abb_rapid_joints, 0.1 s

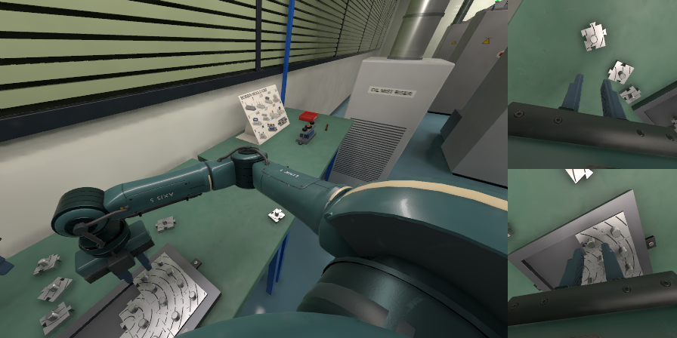R joints 77 9 -84 93 -102 95 81, 405 36 72, -1 0 -100, 3 -100 0, 28. L joints 100 35 -111 67 -76 80 -10, 580 262 110, 0 0 -100, -64 -77 0, 28. Torso joints 402. Base. Camera 96 -56 495, 62 -52 -59, -64 -77 0
T_ROB_R: MoveAbsJ [76.9,9.0,-83.8,93.4,-102.1,95.0,81.2], vmax, fine, tool0;
T_ROB_R: g_MoveTo 28.4;
T_ROB_L: MoveAbsJ [100.1,34.8,-110.8,66.9,-76.2,79.7,-10.2], vmax, fine, tool0;
T_ROB_L: g_MoveTo 28.4;
Set_torso [402.2];
Set_base [0.0,0.0,0.0];

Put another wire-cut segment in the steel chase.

T_ROB_R: MoveAbsJ [78.2,12.4,-83.1,86.3,-102.0,93.5,70.9], vmax, fine, tool0;
Set_base [-0.2,0.1,0.0];
